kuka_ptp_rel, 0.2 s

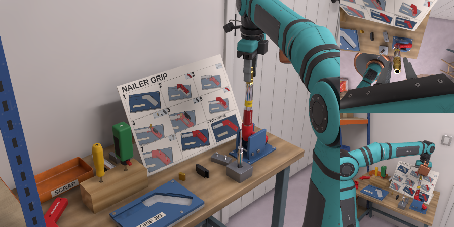R joints -37 -7 96 0 90 129, 480 320 1059, 0 0 -100, 100 -3 0, 32. Base. Camera -683 -73 1615, 75 44 -49, 48 -87 -4

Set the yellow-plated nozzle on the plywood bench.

PTP_REL {A1 -0.06, A2 0.01, A3 0.05, A4 0.00, A5 -0.06, A6 0.07}
